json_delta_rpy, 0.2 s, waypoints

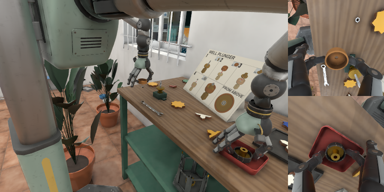R 383 -478 26, 1 0 -100, -49 87 0, 54, tips 0 -38 145, 23 84 143, 0 33 147, -23 84 143. L 459 122 82, 0 0 -100, 98 -20 0, 50, tips 0 36 134, 23 -78 145, 0 -31 131, -23 -78 145. Base. Camera -139 -559 401, 61 68 -41, 75 -66 4

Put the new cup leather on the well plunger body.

{"right": {"position": {"x": 0.0, "y": -0.2, "z": 11.6}, "rotation": {"roll": 0.1, "pitch": 0.0, "yaw": 0.0}, "grip": 0.49, "thumb": {"thumb_x": 0.0, "thumb_y": -4.0, "thumb_z": 0.0}, "index": {"index_x": 0.0, "index_y": 4.0, "index_z": -2.0}, "middle": {"middle_x": 0.0, "middle_y": 6.0, "middle_z": 0.0}, "ring": {"ring_x": 0.0, "ring_y": 4.0, "ring_z": -2.0}}, "left": {"position": {"x": 19.4, "y": -55.0, "z": 25.3}, "rotation": {"roll": 0.1, "pitch": 0.0, "yaw": 6.0}, "grip": 0.28, "thumb": {"thumb_x": 0.0, "thumb_y": -6.3, "thumb_z": -1.2}, "index": {"index_x": 0.0, "index_y": -0.3, "index_z": 0.0}, "middle": {"middle_x": 0.0, "middle_y": 8.0, "middle_z": -2.1}, "ring": {"ring_x": 0.0, "ring_y": 0.4, "ring_z": 0.2}}, "base": {"forward": -0.2, "left": 0.0, "turn_left": 0.0}}
